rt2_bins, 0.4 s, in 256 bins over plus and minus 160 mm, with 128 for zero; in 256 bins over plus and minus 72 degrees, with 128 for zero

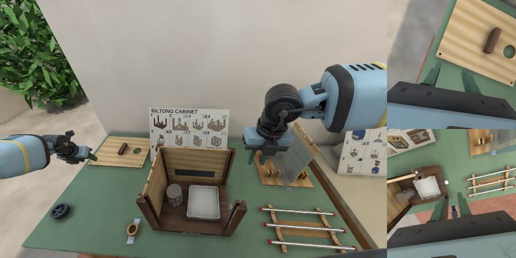R 416 -235 289, 1 -1 -100, -17 -99 1, 28. L 650 473 85, 38 0 -92, 0 -100 0, 50. Base. Head -6 40. Camera 156 -9 658, 76 -7 -65, -10 -100 0

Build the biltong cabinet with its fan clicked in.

0 160 60 126 128 128 128 190 128 128 128 128 128 128 138 128 128 128 128 128
